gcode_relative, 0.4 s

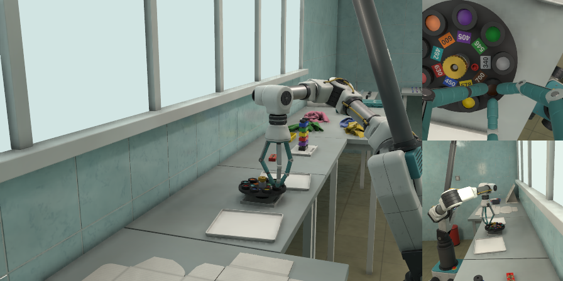R 492 -76 894, 0 1 -100, -100 1 0, 14, tips 0 -14 199, 11 7 199, -12 7 199. Base. Camera -80 1295 1361, 51 -84 -21, -86 -51 -2

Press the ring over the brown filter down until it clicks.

G91 G1 X0.1 Y0.2 Z-13.7 A0.0 B0.0 C0.0 S24.1
M100 (thumb) 0.0 -4.5 -0.4
M100 (index) 4.2 2.2 -0.4
M100 (middle) -3.6 1.7 -0.2
